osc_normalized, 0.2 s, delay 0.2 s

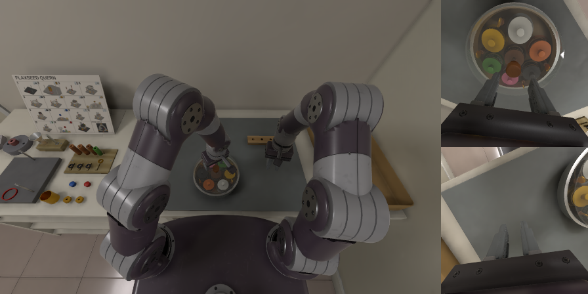R 372 -220 136, -13 3 -99, 19 98 1, 26. L 384 29 137, 17 10 -98, -50 86 0, 56. Base. Head 0 55. Camera 13 -2 790, 57 0 -82, 0 -100 0

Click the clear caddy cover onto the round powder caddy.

[0.003, 0.003, -0.001, 0.000, 0.000, 0.000, 0.45, 0.156, 0.226, 0.004, -0.040, 0.065, -0.012, -0.19, 0.000, 0.000, 0.000, 0.000, 0.000]
